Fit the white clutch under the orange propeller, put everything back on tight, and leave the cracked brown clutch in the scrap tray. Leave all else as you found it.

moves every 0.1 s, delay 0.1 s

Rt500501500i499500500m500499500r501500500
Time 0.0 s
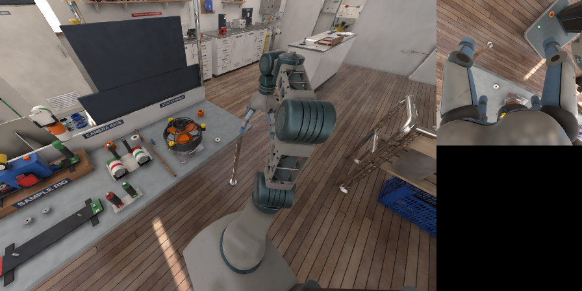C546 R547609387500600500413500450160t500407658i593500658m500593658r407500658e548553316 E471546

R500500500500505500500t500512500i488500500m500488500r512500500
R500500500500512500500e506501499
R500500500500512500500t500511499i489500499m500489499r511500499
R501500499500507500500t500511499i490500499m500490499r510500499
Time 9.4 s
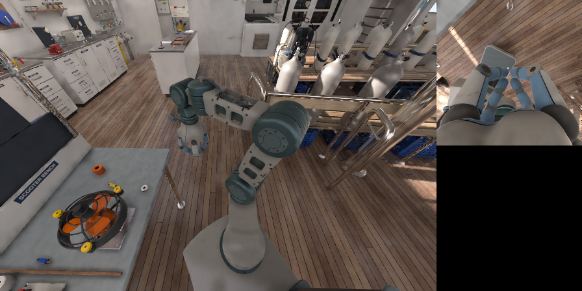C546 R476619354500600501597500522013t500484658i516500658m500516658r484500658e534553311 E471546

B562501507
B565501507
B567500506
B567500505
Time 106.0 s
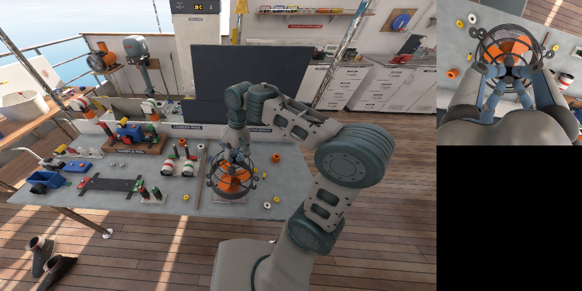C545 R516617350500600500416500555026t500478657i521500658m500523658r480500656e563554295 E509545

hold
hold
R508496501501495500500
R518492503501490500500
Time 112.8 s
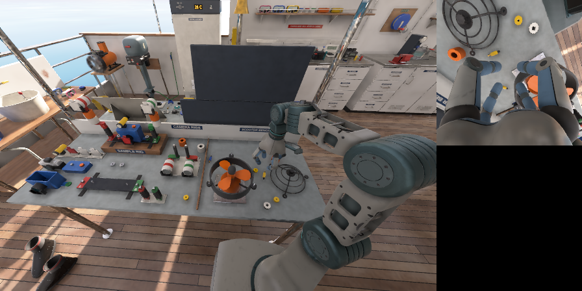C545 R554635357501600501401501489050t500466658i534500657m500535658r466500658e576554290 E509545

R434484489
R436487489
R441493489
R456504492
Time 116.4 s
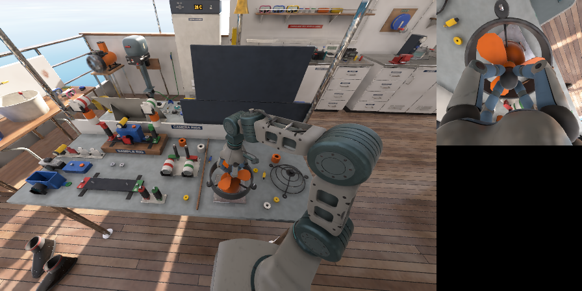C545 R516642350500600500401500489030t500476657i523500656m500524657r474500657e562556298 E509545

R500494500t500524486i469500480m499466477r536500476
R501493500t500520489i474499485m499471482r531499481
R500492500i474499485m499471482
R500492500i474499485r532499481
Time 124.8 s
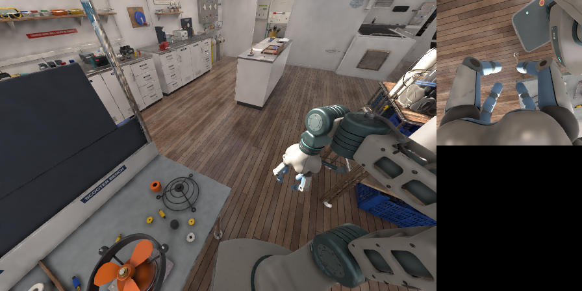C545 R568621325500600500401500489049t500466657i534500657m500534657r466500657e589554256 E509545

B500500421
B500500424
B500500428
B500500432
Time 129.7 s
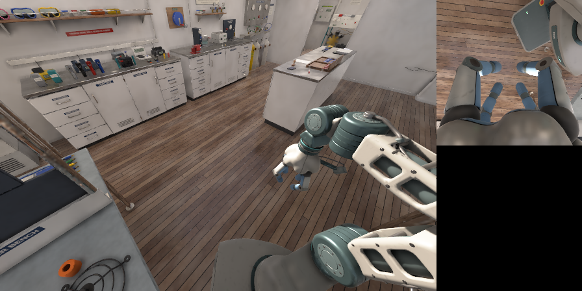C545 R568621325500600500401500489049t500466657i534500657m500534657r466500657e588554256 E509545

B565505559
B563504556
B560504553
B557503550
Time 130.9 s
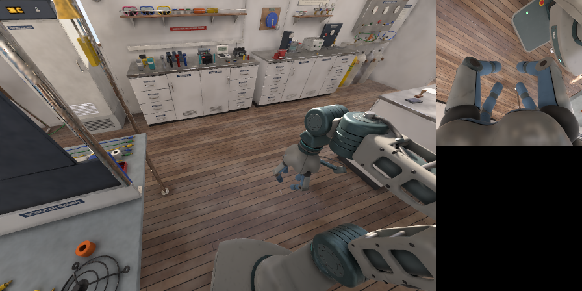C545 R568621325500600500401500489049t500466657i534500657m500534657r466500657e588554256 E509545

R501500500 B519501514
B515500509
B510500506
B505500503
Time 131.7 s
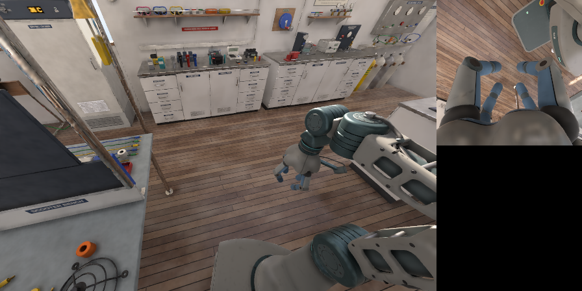C545 R568621325500600500401500489049t500466657i534500657m500534657r466500657e589554256 E509545

B502500501
B506500504
B511500508
B516500512
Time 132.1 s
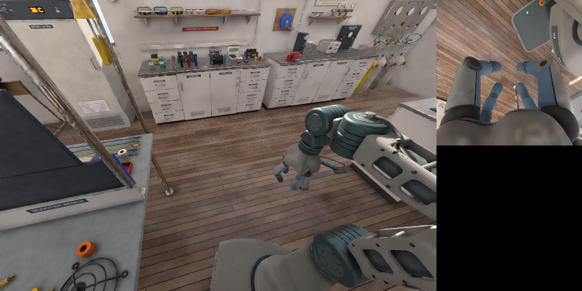C545 R568621326500600500401500489049t500466657i534500657m500534657r466500657e588554256 E509545

B522500515
B528500518
B533500521
B537501525
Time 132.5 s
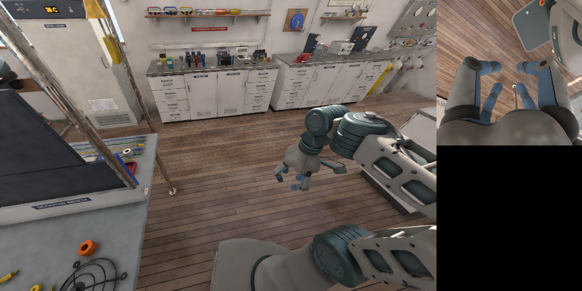C545 R568621325500600500401500489049t500466657i534500657m500534657r466500657e589554256 E509545

B542501530
B547501534
B551501537
B555502542
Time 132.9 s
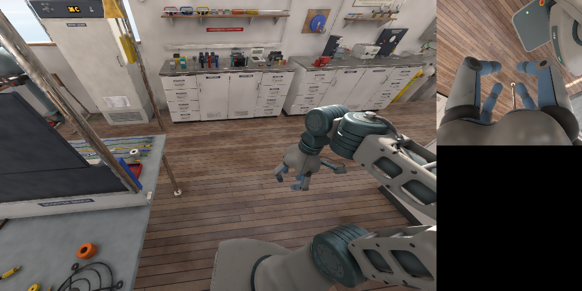C545 R568621325500600500401500489049t500466657i534500657m500534657r466500657e589554256 E509545

R499500500 B558502545
R499500501 B561502547
B564503548
B567503551
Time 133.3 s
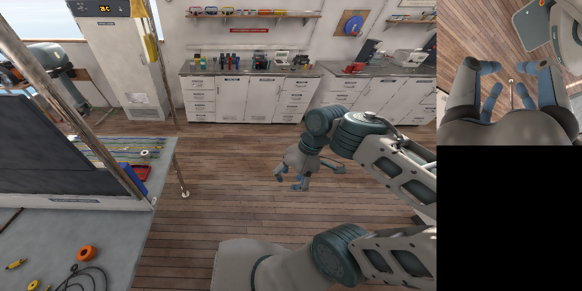C545 R568621325500600500401500489049t500466657i534500657m500534657r466500657e588554256 E509545

B569503552
B571503553
B572504555
B573504555
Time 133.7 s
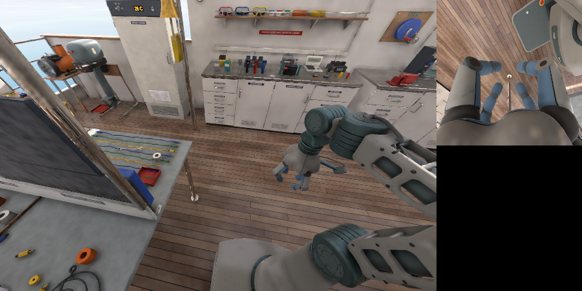C545 R568621326500600500401500489049t500466657i534500657m500534657r466500657e588554256 E509545

B573504554
B573504554
B572504554
B571504553
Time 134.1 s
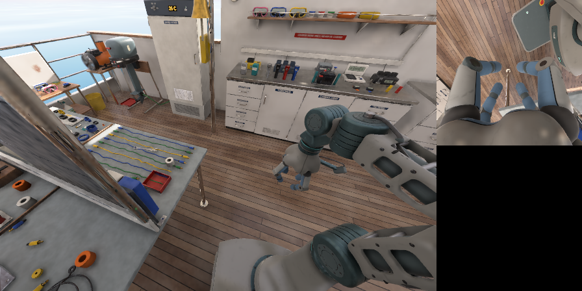C545 R568621325500600500401500489049t500466657i534500657m500534657r466500657e588554256 E509545

B570504552
B569504551
B567503549
B564503546
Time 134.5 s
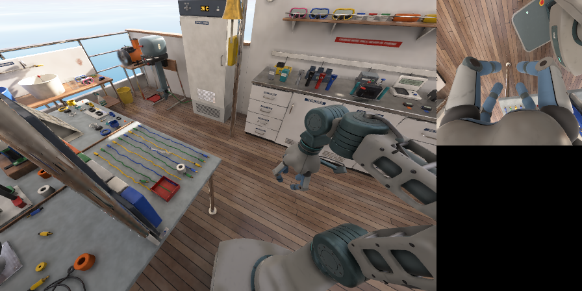C545 R568621325500600500401500489049t500466657i534500657m500534657r466500657e588554256 E509545

B561503545
B558503543
B554502539
B550502535
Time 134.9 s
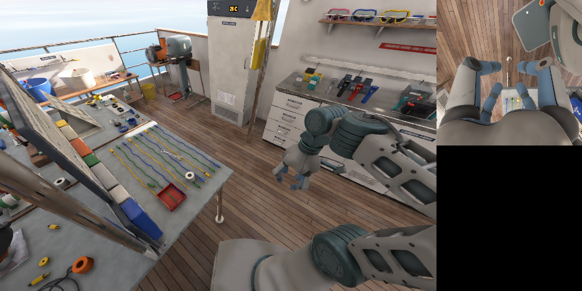C545 R568621325500600500401500489049t500466657i534500657m500534657r466500657e588554256 E509545

B546502532
B541502529
B536501525
B532501521
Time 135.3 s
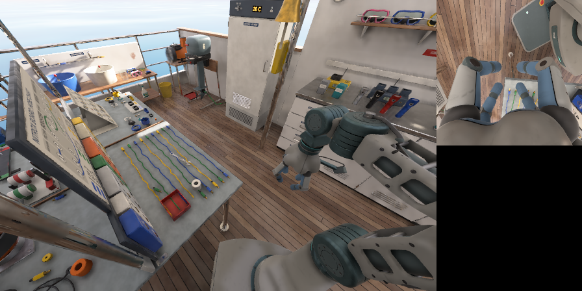C545 R568621325500600500401500489049t500466657i534500657m500534657r466500657e588554256 E509545

B527501517
R501500500 B521501513
B516500509
B510500506
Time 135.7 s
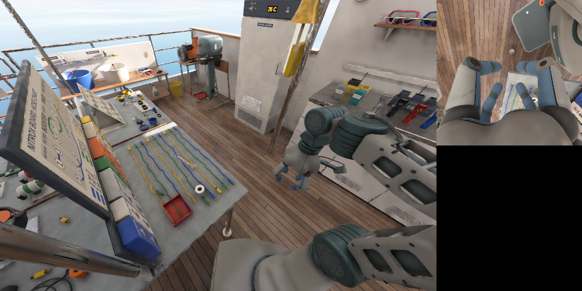C545 R568621325500600500401500489049t500466657i534500657m500534657r466500657e588554256 E509545

B505500504
hold
hold
hold
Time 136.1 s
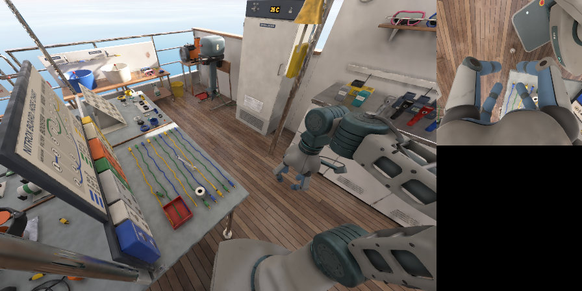C545 R568621325500600500401500489049t500466657i534500657m500534657r466500657e588554256 E509545

R489504507t500507500i496500500m500496500r504500500 B500500500
R476508514t500509500
R462512523500499500500t500504500i496500500m500496500r504500500
R453515529t500504500i496500500m500496500r504500500
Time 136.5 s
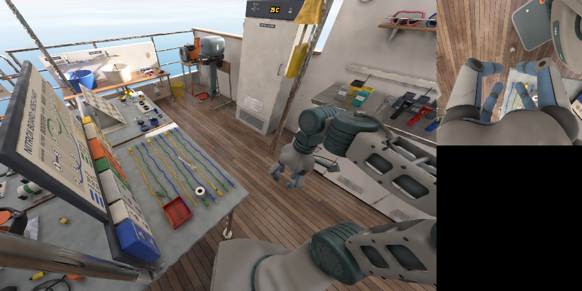C545 R563623328500600500401500489041t500471657i531500657m500531657r468500657e587554260 E509545

R447516532i496500500m500496500r504500500
R445516533i496500500m500496500r504500500
R444516534t500502499i495500498m500495498r505500498
R444516534500499501500t500509496i486500494m500486494r514500494
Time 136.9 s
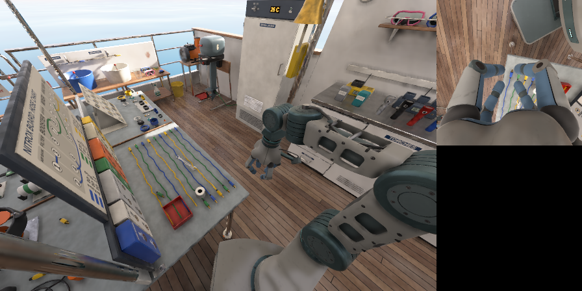C545 R542629341501600500401501488033t500475657i527500657m500527657r473500657e578553280 E509545

R444516534t500503500i496500499m500496499r504500499
R444516534t500506498i491500497m500491497r509500497
R444516534t500494503i507500504m500507504r494500504
R444516534
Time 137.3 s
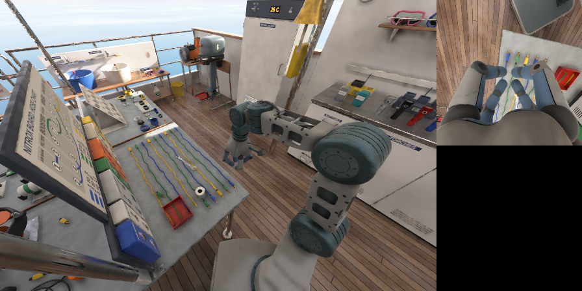C545 R518636355500600499401500488019t500481655i518500654m500518654r481500654e561556300 E509545

R444516535m500507503r493500503
R444516535i503500501e454524538
R444516534
R444517534502499501500
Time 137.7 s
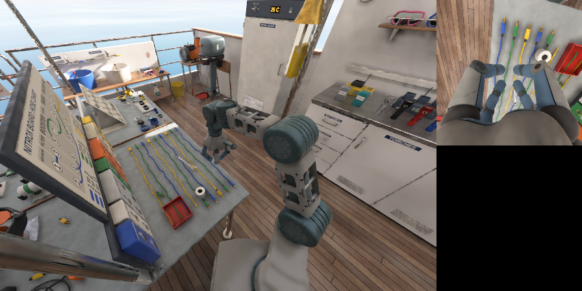C545 R494643369500600499401500487031t500475658i525500658m500524657r476500657e541563317 E509545

R444518534
R445519534
R446520534501500500500
R446522534
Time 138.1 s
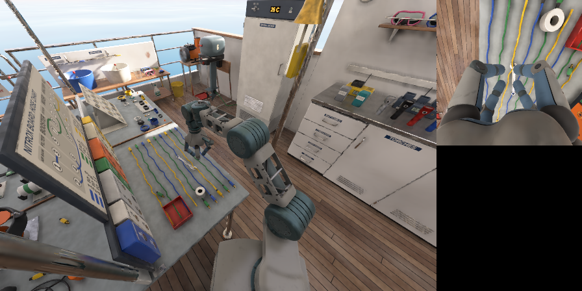C545 R471651383500600499401500487031t500475658i525500658m500525657r475500657e519576331 E509545

R450525531501499501500
R458527527
R473524519
R484520511
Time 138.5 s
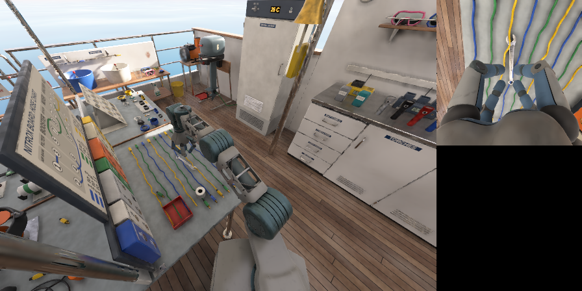C545 R450661395500600499401500486031t500475658i525500657m500525657r475500657e497596341 E509545

R495511505
R499504503501500500500
hold
hold
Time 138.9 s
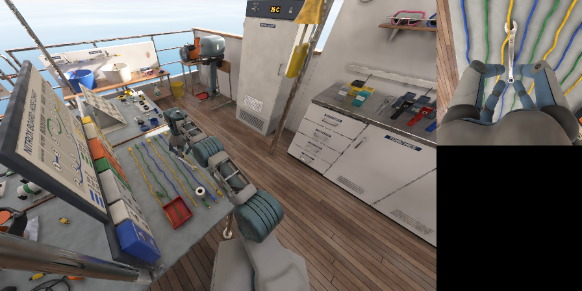C545 R446667398500600500401500485031t500475658i525500657m500525657r475500657e491603341 E509545

R503507497
R506515493
R507523490
R506527490
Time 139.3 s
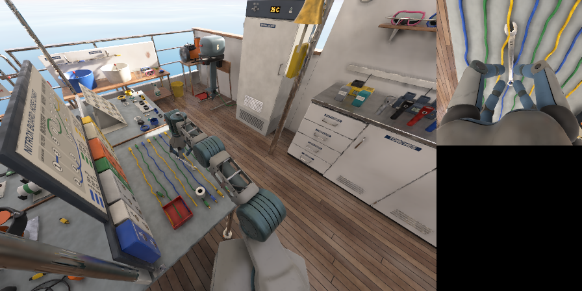C545 R447670396500600500401500486031t500475658i525500658m500525657r475500657e493602341 E509545

R504525493e509506500
R502519498e505509501
R501515500e502507501
R500512499e500504501
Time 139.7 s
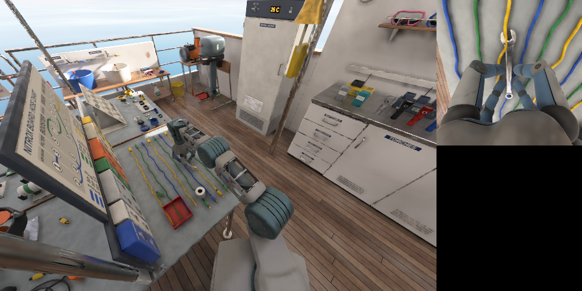C545 R449680394500600500401500485031t500475658i525500658m500525657r475500657e496603341 E509545

R500507499
hold
hold
R500502500t500506500i495500500m500495500r505500500
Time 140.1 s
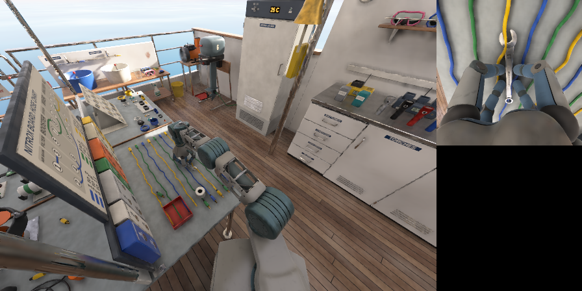C545 R449683394500600500401500485031t500475658i525500657m500525657r475500657e496604341 E509545

hold
R500503500i495500500m500495500r505500500
Rt500507496i489500495m500489495r511500495
Rt500514493i479500489m500480489r521500489
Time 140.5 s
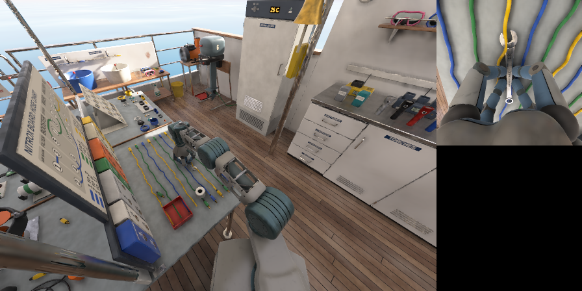C545 R449683394500600500401500485020t500481657i520500657m500520657r480500657e496604341 E509545

Rt500511494i483500491m500483491r517500491
Rt500505498i492500496m500493496r508500496
R500501500i491500496m500492496r509500496
Rt500507497i488500494m500489494r512500494
Rt500511494i482500490m500483490r517500490
Ri481500489m500482490r518500489
Rt500512493i480500488m500481489r519500488
Rt500513493m500480488r520500488
Ri478500487m500479487r521500487
Rt500514492i477500486m500478486r522500486
R500499500
R501490499
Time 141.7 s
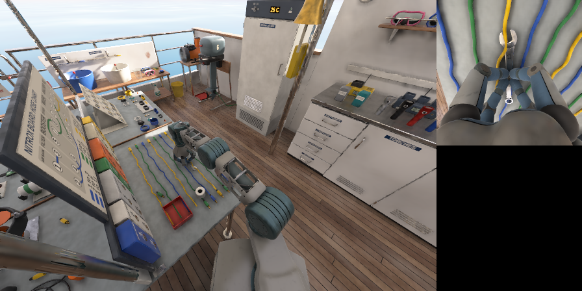C545 R449684394500600500401500485009t500486655i514500655m500514655r486500655e496605341 E509545

R504481498
R517478491
R531481483
R546484475
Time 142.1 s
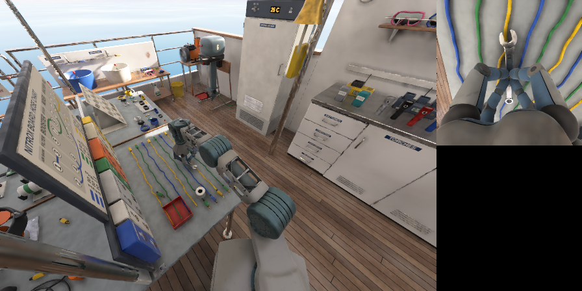C545 R452678392500600500401500485009t500486655i514500655m500514655r486500655e500599340 E509545

R554485469
R558485466
R558483466
R557480467
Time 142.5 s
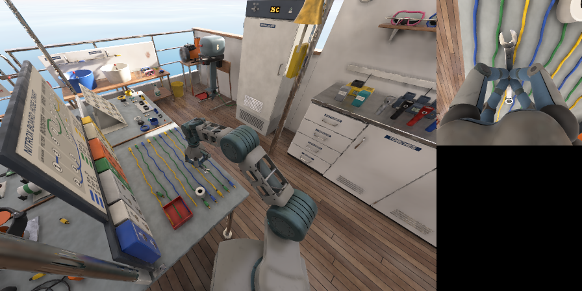C545 R473671380500600501401500486009t500486655i514500655m500514655r486500655e520582331 E509545

R556478467
R556476467
R556475468e548477465
R555474469
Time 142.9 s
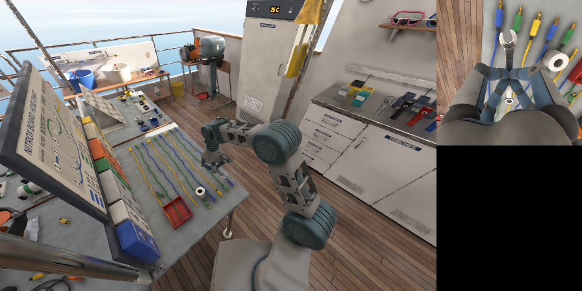C545 R496663366499600501401500486009t500486655i514500655m500514655r486500655e541567317 E509545

R555473469
R554472469
R554471469
R554470469
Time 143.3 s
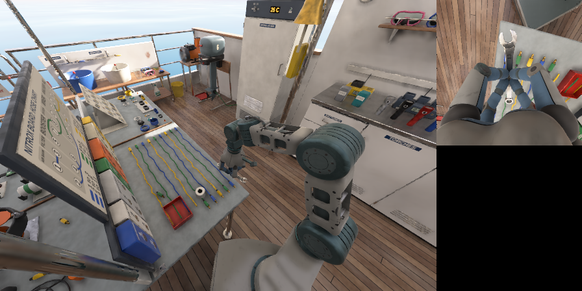C545 R520652353499600501401500485009t500486655i514500655m500514655r486500655e562558300 E509545

R553469470
R552469470
R553468470
R551467471
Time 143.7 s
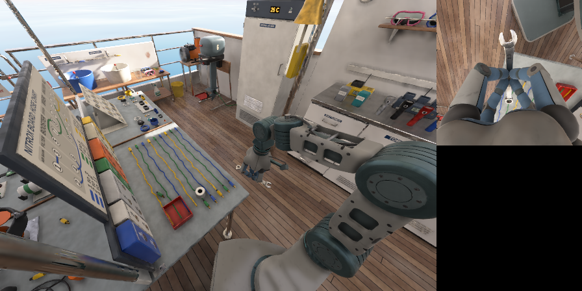C545 R542639340499600501401500485009t500486655i514500655m500514655r486500655e578553280 E509545

R548468473
R539474479
R529480484
R520485489
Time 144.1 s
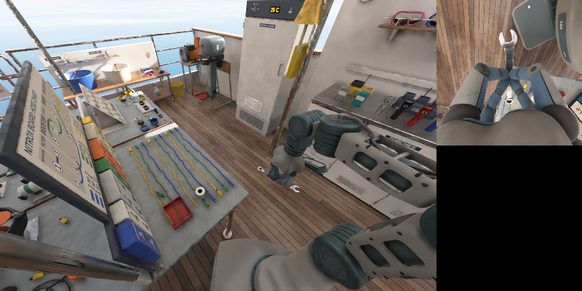C545 R562626329499600501401499485009t500486655i514500655m500514655r486500655e587553262 E509545

R515488492
R509494496
hold
hold
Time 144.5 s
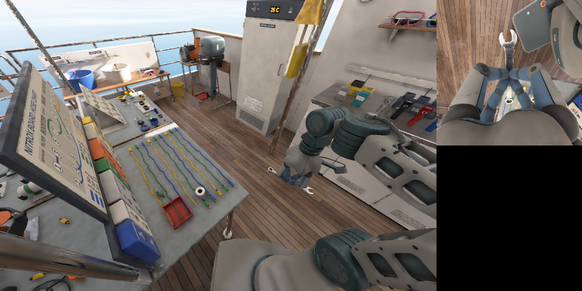C545 R569622325500600500401500485009t500486655i514500655m500514655r486500655e589554256 E509545

hold
hold
B498500498
B493500495
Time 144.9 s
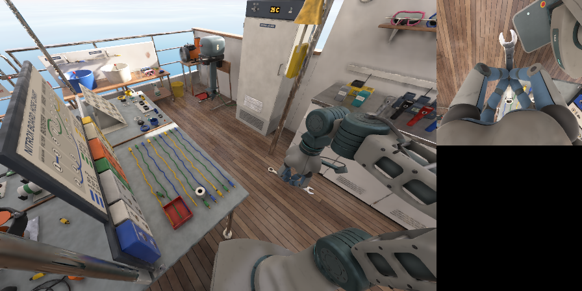C545 R569622325500600500401500485009t500486655i514500655m500514655r486500655e589554256 E509545

B488500490
B483500487
B479500483
B474500480
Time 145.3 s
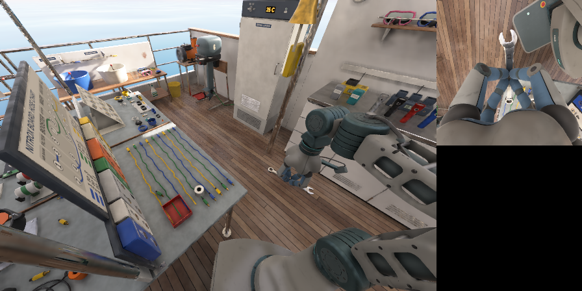C545 R569622325500600500401500485009t500486655i514500655m500514655r486500655e589554256 E509545

R500499499 B469501476
B465501473
B461501471
B456501469
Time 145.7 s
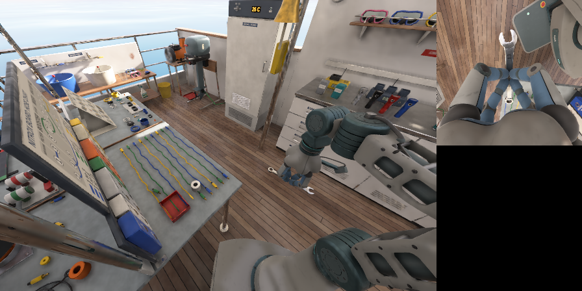C545 R569622325500600500401500485009t500486655i514500655m500514655r486500655e588554256 E509545

B452502464
B449502461
B446502460
B442502458
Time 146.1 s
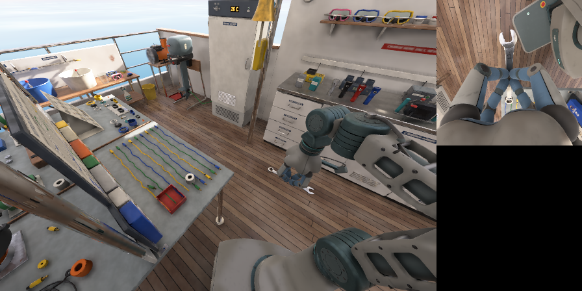C545 R569622325500600500401500485009t500486655i514500655m500514655r486500655e588554256 E509545

B439503454
B437503452
B435503451
R500500500 B432503450
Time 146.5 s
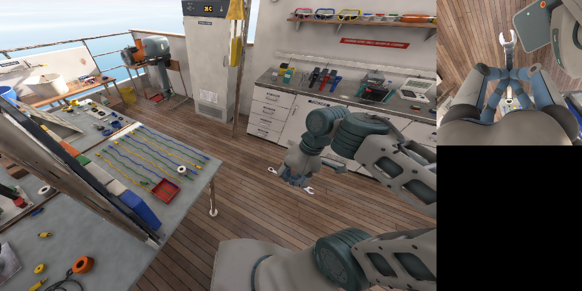C545 R569622325500600500401500485009t500486655i514500655m500514655r486500655e588554256 E509545

B430504448
B429504447
B428504447
B427504447
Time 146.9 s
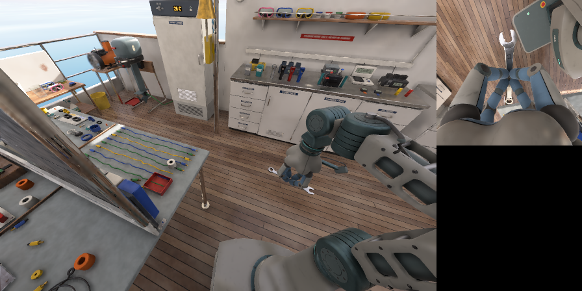C545 R569622325500600500401500485009t500486655i514500655m500514655r486500655e588554256 E509545

B426504445
B426504445
B426504445
B427504446
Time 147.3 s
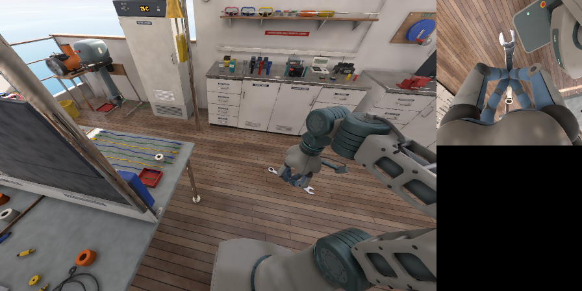C545 R569622325500600500401500485009t500486655i514500655m500514655r486500655e588554256 E509545

B428504446
B429504447
B430504448
B432504450
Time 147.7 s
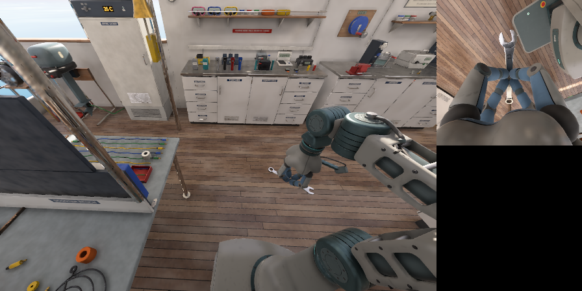C545 R569622325500600500401500485009t500486655i514500655m500514655r486500655e588554256 E509545

B434504452
B436503454
B439503456
B442503457
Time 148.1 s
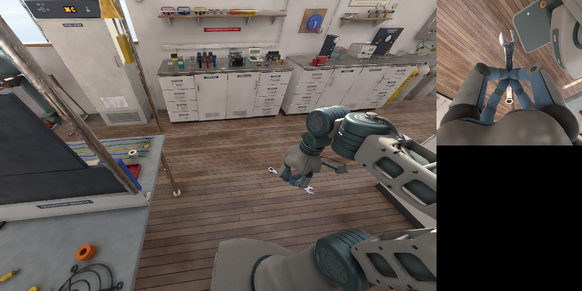C545 R569622325500600500401500485009t500486655i514500655m500514655r486500655e588554256 E509545

B445503460
B448502464
B452502467
B456502469
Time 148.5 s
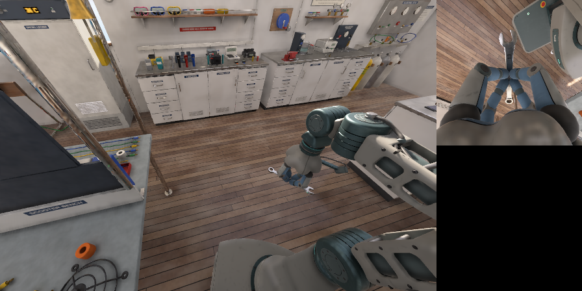C545 R569622325500600500401500485009t500486655i514500655m500514655r486500655e589554256 E509545

B460502472
B464501477
B468501481
R499500501 B473501483
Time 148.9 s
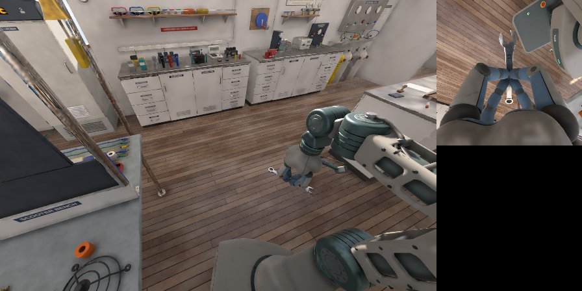C545 R569622325500600500401500485009t500486655i514500655m500514655r486500655e589554256 E509545

B478501486
B482500491
B487500493
B492500495
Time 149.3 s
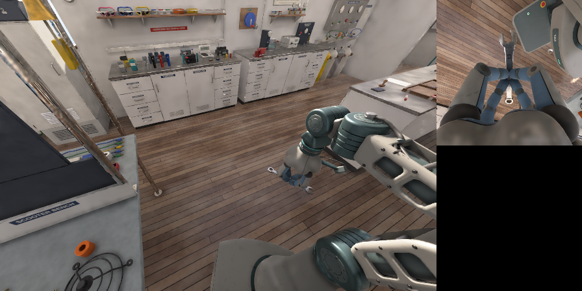C545 R569622325500600500401500485009t500486655i514500655m500514655r486500655e589554256 E509545

hold
hold
hold
hold
